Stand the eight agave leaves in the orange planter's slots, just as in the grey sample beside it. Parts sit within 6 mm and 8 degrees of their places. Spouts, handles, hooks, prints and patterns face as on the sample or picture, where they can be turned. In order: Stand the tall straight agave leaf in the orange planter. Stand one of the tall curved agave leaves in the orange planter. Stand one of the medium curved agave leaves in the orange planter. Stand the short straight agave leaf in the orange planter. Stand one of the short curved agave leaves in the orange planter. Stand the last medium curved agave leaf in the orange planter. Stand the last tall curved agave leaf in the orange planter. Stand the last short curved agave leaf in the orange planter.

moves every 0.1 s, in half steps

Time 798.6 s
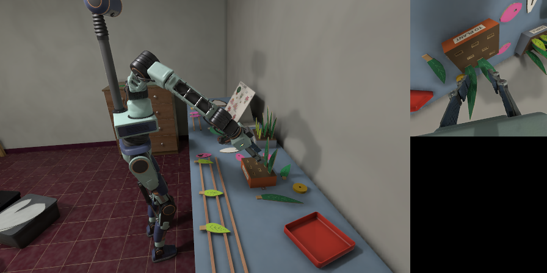C526 R553621455561575526496470595053e442523461

R445454592490498526500
R445454594490498526500
R445450590490500524500
R445444586492500522500
R449442574496498514500
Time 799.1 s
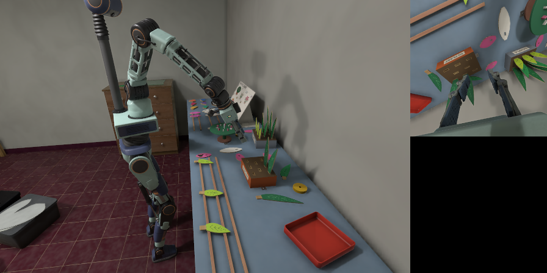C526 R538607479544588519502478598053e441494486

R454448554
R464460534
R478474520
R492488510
R500496502500500502500
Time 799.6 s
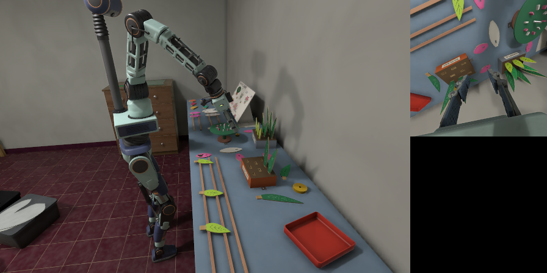C526 R531599486543588519501478598053e433485495

R502500500
hold
hold
B501501500
B502503500
